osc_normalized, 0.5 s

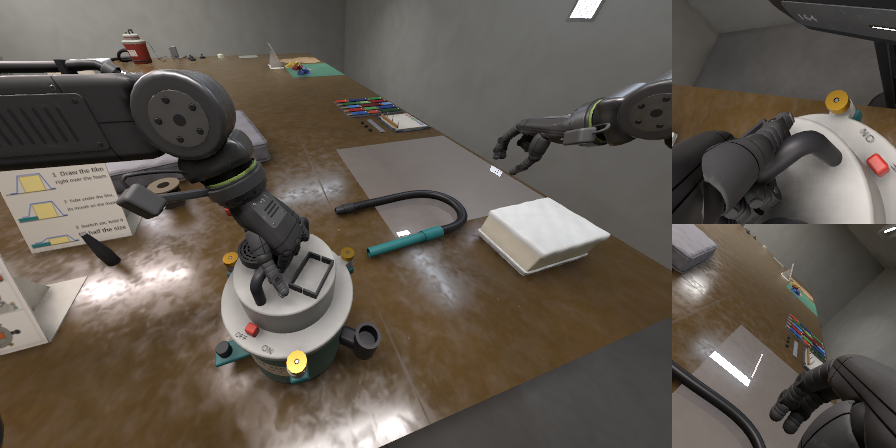R 551 -342 354, 25 5 -97, 95 20 25, 32, tips 12 17 105, 20 62 105, 5 61 105, -8 34 55, -18 33 50. L 335 102 304, 9 30 -95, 27 91 32, 0, tips 53 -81 67, 18 -38 59, 4 -41 55, -10 -41 58, -26 -49 71. Base. Head 0 43. Camera 139 4 569, 73 0 -68, 0 -100 0

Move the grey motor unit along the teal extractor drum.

[0.001, -0.002, -0.001, 0.000, 0.000, 0.000, 0.20, 0.000, 0.000, 0.000, 0.000, 0.000, 0.000, 0.000, 0.000, 0.000, 0.000, 0.000, 0.000, 0.000, 0.000, 0.000, 0.000, -0.001, 0.000, 0.000, 0.000, 0.000, 1.00, 0.000, 0.000, 0.000, 0.006, -0.002, -0.003, 0.000, 0.001, -0.007, 0.000, -0.004, -0.009, 0.004, 0.014, -0.004, 0.094, 0.302, -0.077, 0.000, 0.000]
